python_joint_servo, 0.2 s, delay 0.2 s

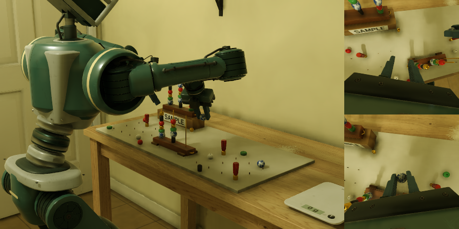R joints 98 30 -106 106 -114 60 62, 521 -52 131, 47 19 -86, 39 -92 1, 25. L joints 106 53 -109 127 -111 61 57, 451 147 164, 46 -20 -86, -40 -92 0, 36. Torso joints 329. Base. Camera -619 -1265 590, 61 75 -26, 77 -63 -1
right.servo_j([1.719, 0.522, -1.858, 1.850, -1.990, 1.045, 1.087])
right.gripper.move(0.025)
left.servo_j([1.858, 0.920, -1.896, 2.217, -1.932, 1.071, 1.001])
left.gripper.move(0.036)
torso.move(0.329)
base.move(0.000, 0.000, 0.000)

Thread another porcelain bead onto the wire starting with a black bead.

right.servo_j([1.813, 0.504, -1.809, 2.038, -1.936, 1.160, 1.228])
right.gripper.move(0.021)
left.servo_j([1.789, 1.116, -1.936, 2.035, -1.878, 0.938, 0.641])
